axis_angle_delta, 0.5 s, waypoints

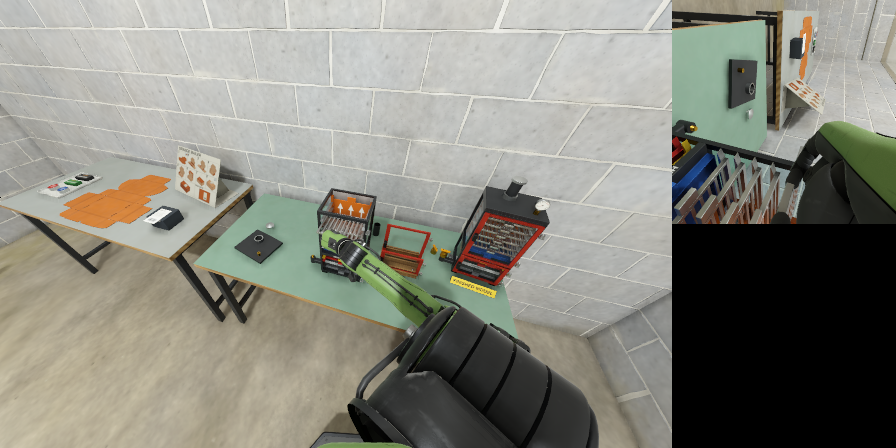R 550 -460 1040, 42 -75 -50, 87 50 -1, 14, tips 17 27 107, 17 67 108, 7 45 63, -10 38 58. Base. Head -42 42. Camera 112 -56 1644, 55 -50 -67, -67 -74 0

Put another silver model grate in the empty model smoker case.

position: 2.2 -3.9 -0.4; rotation: -0.87 -0.49 -0.02 3.5; gripper: 0.0; thumb: 0.1 1.6 -0.7; index: 0.3 -1.6 -0.8; middle: 0.0 0.0 0.0; ring: 0.0 0.1 0.0
base: 0.0 0.0 0.0
